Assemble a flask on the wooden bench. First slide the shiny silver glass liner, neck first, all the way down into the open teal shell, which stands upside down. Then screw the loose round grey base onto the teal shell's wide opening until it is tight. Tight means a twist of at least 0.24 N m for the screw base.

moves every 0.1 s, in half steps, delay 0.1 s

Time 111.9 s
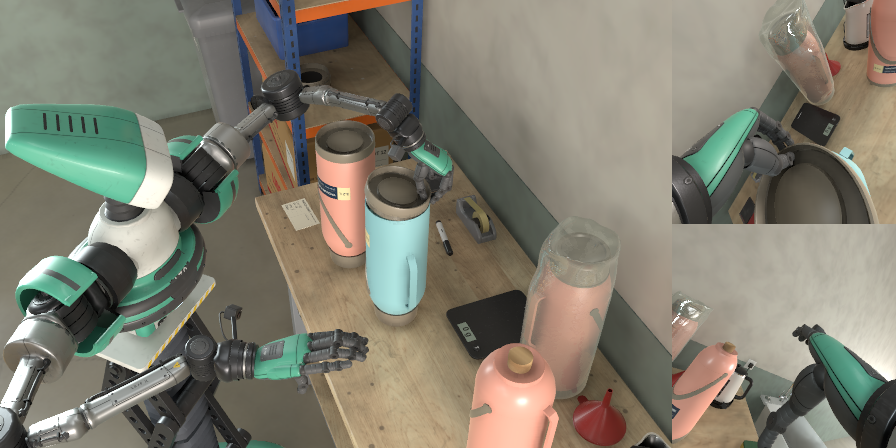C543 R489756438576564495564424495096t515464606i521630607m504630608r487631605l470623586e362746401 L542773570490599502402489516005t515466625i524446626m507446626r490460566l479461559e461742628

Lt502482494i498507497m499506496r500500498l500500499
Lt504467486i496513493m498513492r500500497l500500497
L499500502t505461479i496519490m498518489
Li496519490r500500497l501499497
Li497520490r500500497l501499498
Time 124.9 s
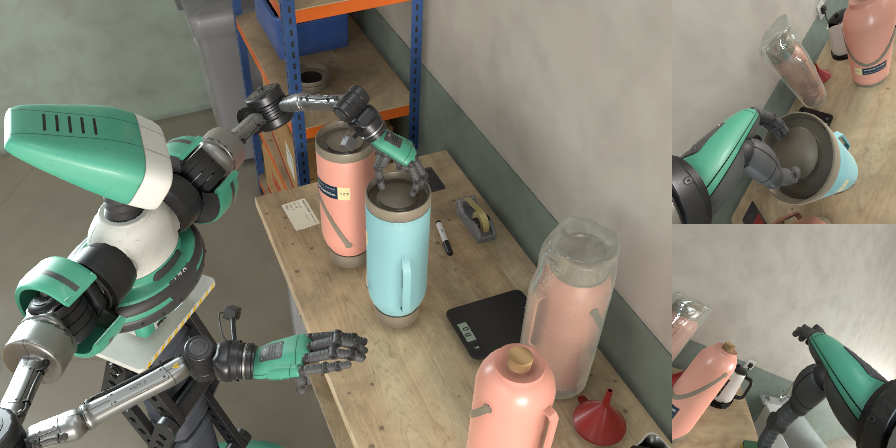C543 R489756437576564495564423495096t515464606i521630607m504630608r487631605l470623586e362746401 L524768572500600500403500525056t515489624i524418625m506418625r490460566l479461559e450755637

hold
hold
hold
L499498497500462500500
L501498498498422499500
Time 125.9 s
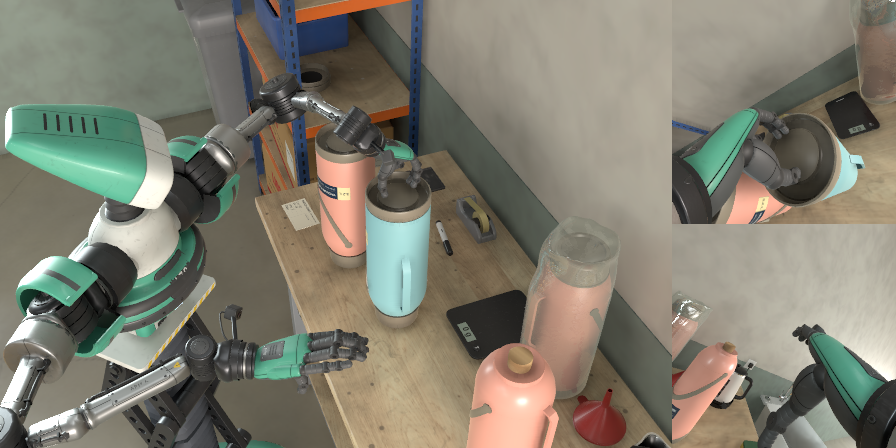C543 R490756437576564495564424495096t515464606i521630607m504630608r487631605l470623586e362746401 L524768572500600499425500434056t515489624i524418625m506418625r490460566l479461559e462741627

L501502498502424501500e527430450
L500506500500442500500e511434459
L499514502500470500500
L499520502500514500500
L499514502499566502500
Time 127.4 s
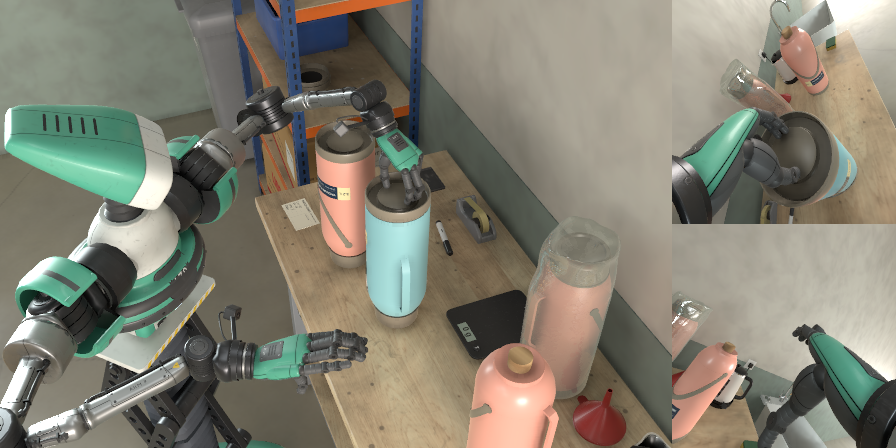C543 R489756437576564495564423495096t515464606i521630607m504630608r487631605l470623586e362746401 L524771572500600500443500582056t514489625i523419625m506418625r490460566l479461559e450756637

L501510503500516500500i501500500
Li500499500
hold
L501506504
L501496504
L501488503500478500500
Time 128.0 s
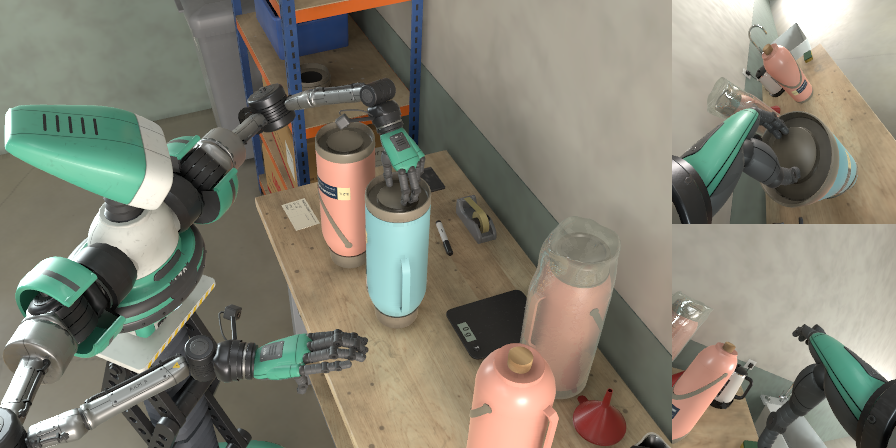C543 R489756437576564495564424495096t515464606i521630607m504630608r487631605l470623586e362746401 L524770572500600500449500586056t514489625i523418625m506417626r490460566l479461559e451755636

L501488503502432501500t501500500
L497492501502398501500
L498494499501386498500
L499498497501384498500
L501498498501384498500
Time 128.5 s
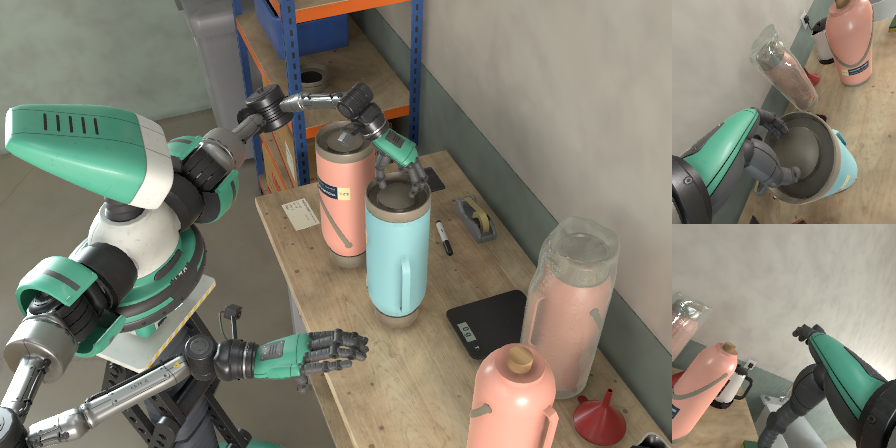C543 R489756438576564495564423495096t515464606i521630607m504630608r487631605l470623586e362746401 L524769572499600500404499527056t515489625i523418625m506417626r490460566l479461559e449756637

L503500499500382500500e544436466
L504500501500382500500
L503498503503386499500
L500502500502396501500e550428436
L499504497502408501500e535422438
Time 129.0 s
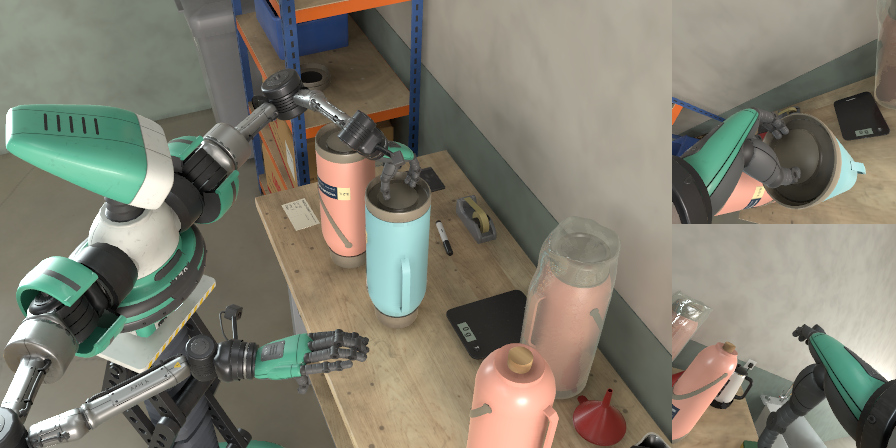C543 R490756437576564495564424495096t515464606i521630607m504630608r487631605l470623586e362746401 L525769572500600499437499422056t515489625i523418625m506417626r490460566l479461559e463737624

L498510499502442501500
L499518502502488501500e501484492
L499518502499546502500
L499514502499592502500
L499514502499614502500
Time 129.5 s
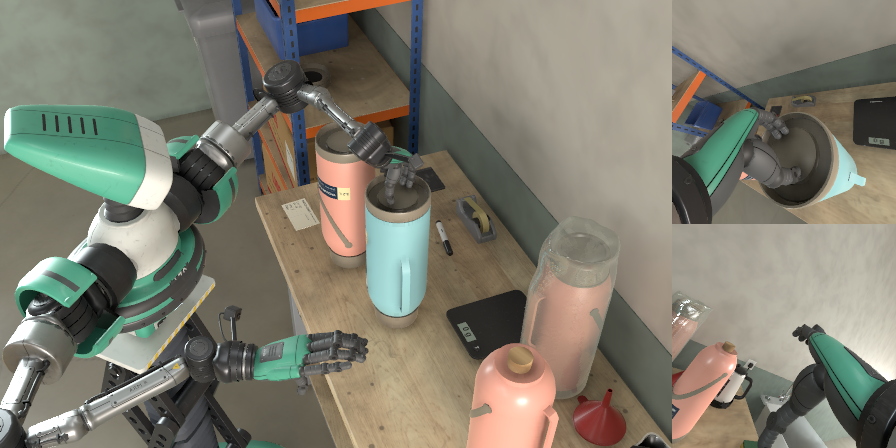C543 R489756437576564495564423495096t515464606i521630607m504630608r487631605l470623586e362746401 L524771572500600500431500428056t517488625i524418625m506417625r490460566l479461559e461736625

L499514502499620502500t498501500
L499514502500620500500
L500514500500610500500t497501499
L501512503500570500500
L501512503t497501500
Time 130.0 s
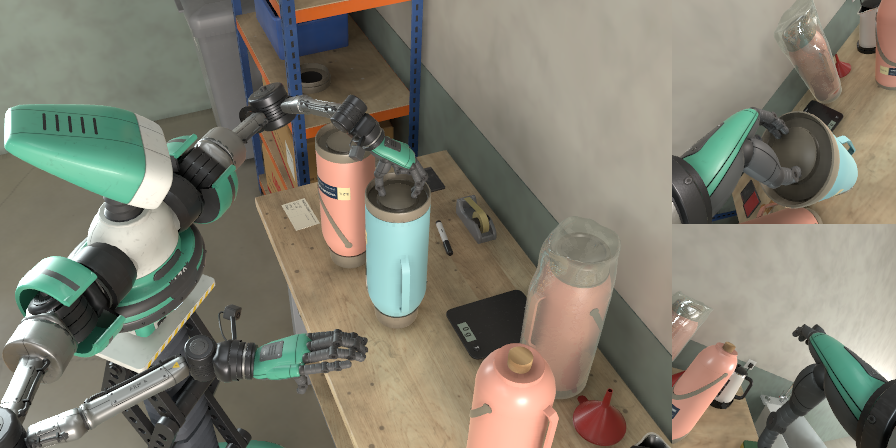C543 R489756437576564495564423495096t515464606i521630607m504630608r487631605l470623586e362746401 L524771572500600500401500514056t516489624i523418625m506418625r490460566l479461559e450756636

L501512503500506500500t497501500
hold
hold
L499512502501550503500
L499512502501598503500
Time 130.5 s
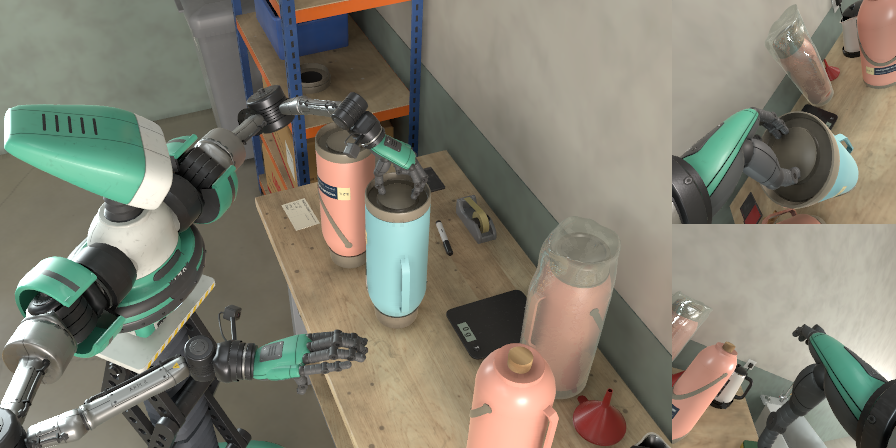C543 R489756437576564495564423495096t515464606i521630607m504630608r487631605l470623586e362746401 L524771572500600501404500530057t514489624i523418625m506417625r490460566l479461559e449758637

L501512504499616502500
L501512504499610502500t501500501m501500501
L501510503500570500500
L502510501500526500500t502500501
hold
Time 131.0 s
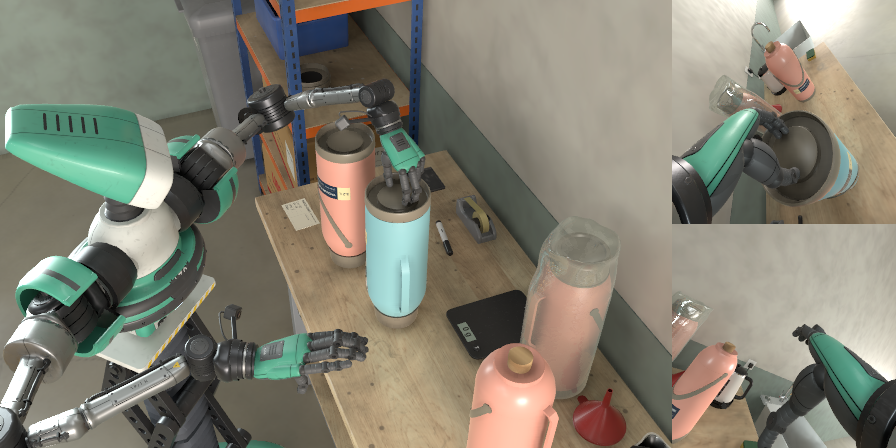C543 R489756437576564495564424495096t515464606i521630607m504630608r487631605l470623586e362746401 L525771572501600500448500585057t514489625i523418625m506418625r490460566l479461559e450756637

hold
L499500504
L499490502499494502500t502499499
L502488501500454500500t501499499
L500490500502408501500m500500499
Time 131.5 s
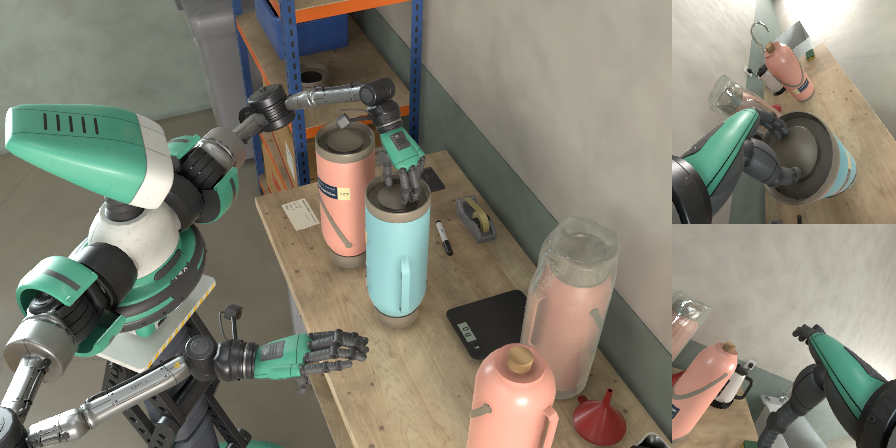C543 R490756438576565495564424495096t515464606i521630607m504630608r487631605l470623586e362746401 L525770572499600500437499577056t516488624i523418625m507417626r490460566l479461559e450756637

L498494499500388500500t499500500
L498496499501384498500
L500498500501384498500
L502498501501384498500
L503500499502382501500e551422458
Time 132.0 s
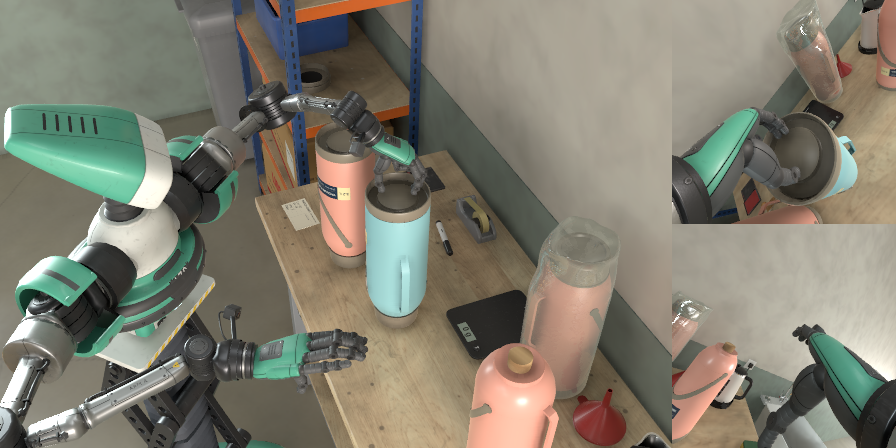C543 R489756438576564495564423495096t515464606i521630607m504630608r487631605l470623586e362746401 L524769572500600499402500482056t515488624i523418625m507417625r490460566l479461559e454750634

L503500499502384501500
L501498503503394499500
L498504499502406501500e540432439
L498506499501426503500e525438449
L499514502502462501500
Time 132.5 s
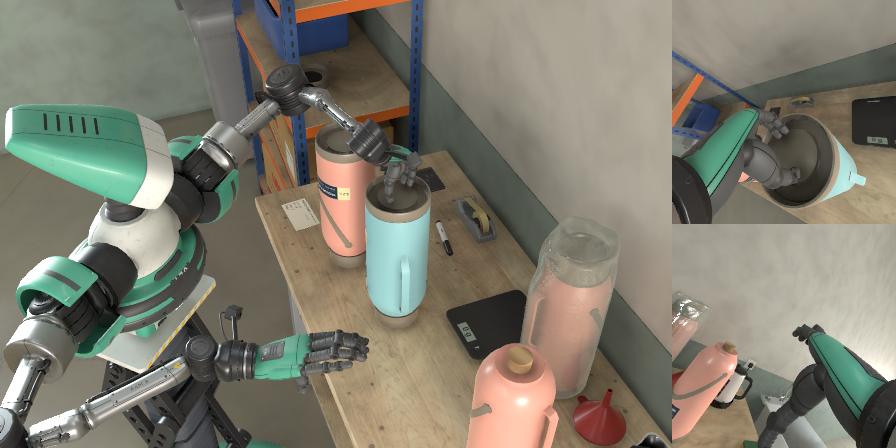C543 R490756437576564495564424495096t515464606i521630607m504630608r487631605l470623586e362746401 L524770572500600500455500411056t515488624i523418625m507417625r490460566l479461559e465731620

L499520502500512500500
L499516502499568502500
L499516502499604502500
L499516502499616502500t499501500m499501501
L501514503502596501500
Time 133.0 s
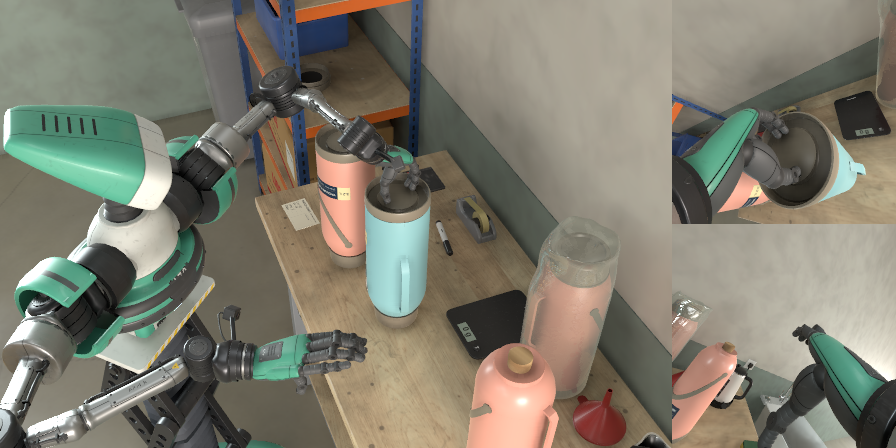C543 R489756437576564495564423495096t515464606i521630607m504630608r487631605l470623586e362746401 L524771572500600499412500452056t517488624i523417625m507417625r490460566l479461559e458744630

L501514503502552501500
hold
Lt496501501i501500501
Lm500499501
L499514504499518502500
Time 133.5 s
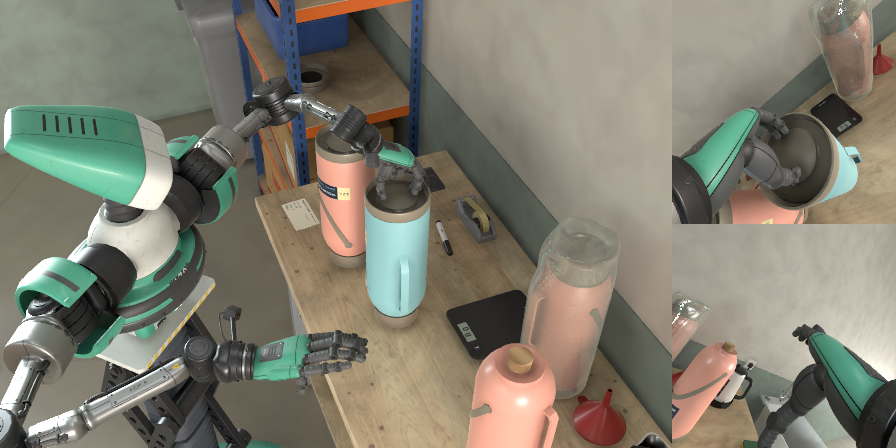C543 R489756437576564495564423495096t515464606i521630607m504630608r487631605l470623586e362746401 L525771572501600500404500473055t516488625i524418626m506418625r490460566l479461559e455749633

L499516504501552503500t497501500
L501516504502580501500
L501516504502590501500t497502500
L501514504500574500500i500499500
L503514505500538500500i500499499
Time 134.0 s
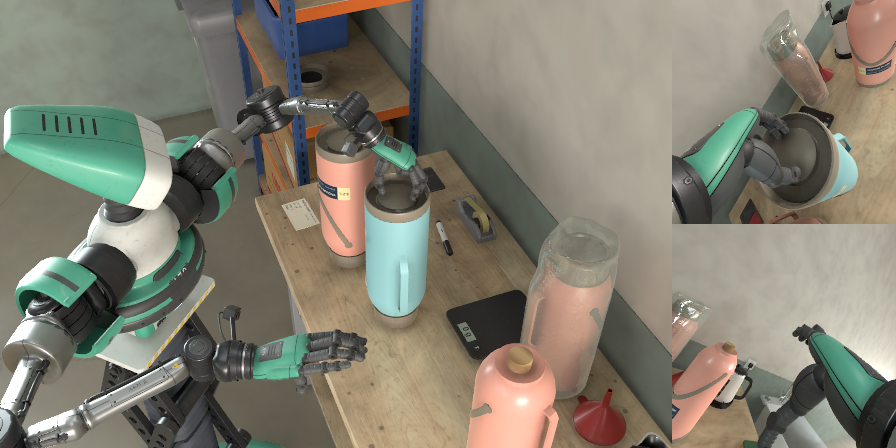C543 R489756437576564495564423495096t515464606i521630607m504630608r487631605l470623586e362746401 L524771571500600500404500529055t515488625i524418626m506418625r490460566l479461559e450757637

L503514505t496502499
hold
hold
L501514504502538501500m500499501
L500512506501574503500i500501500
